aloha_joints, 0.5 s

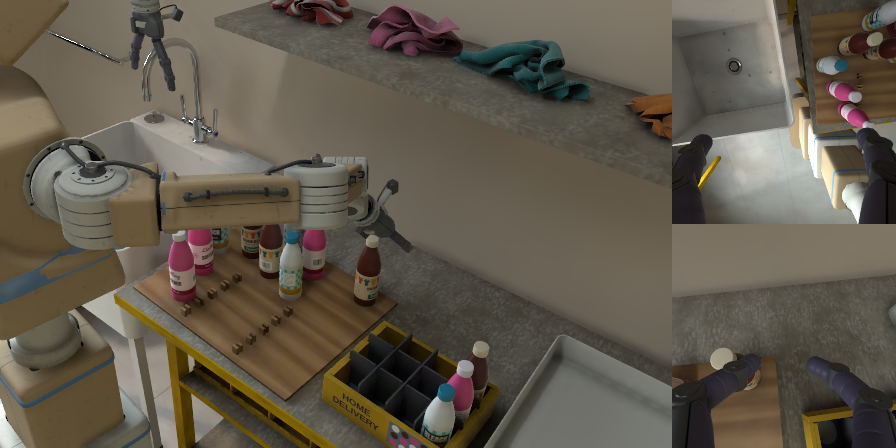R joints 90 36 -113 74 -35 -22 -142, 630 -330 246, 67 -4 -74, -6 -100 0, 41, tips 0 -29 146, 0 28 146. L joints 133 18 -132 74 -77 46 -134, 454 279 454, 0 0 -100, 0 -100 0, 126, tips 0 75 146, 0 -74 147. Torso joints 676. Base. Camera -275 -959 1051, 61 54 -58, 70 -71 7
[2.325, 0.308, -2.311, 1.297, -1.351, 0.799, -2.337, 1.00, 0.000, 0.075, 0.146, 0.000, -0.074, 0.147, 1.565, 0.620, -1.981, 1.294, -0.612, -0.389, -2.472, 0.32, 0.000, -0.029, 0.146, 0.000, 0.028, 0.146, 0.676, 0.000, 0.000, 0.000]

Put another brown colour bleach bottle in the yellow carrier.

[2.326, 0.309, -2.310, 1.300, -1.351, 0.798, -2.336, 1.00, 0.000, 0.075, 0.146, 0.000, -0.074, 0.147, 1.504, 0.423, -1.971, 1.126, -0.577, -0.342, -2.502, 0.32, 0.000, -0.029, 0.146, 0.000, 0.028, 0.146, 0.676, 0.000, 0.000, 0.000]
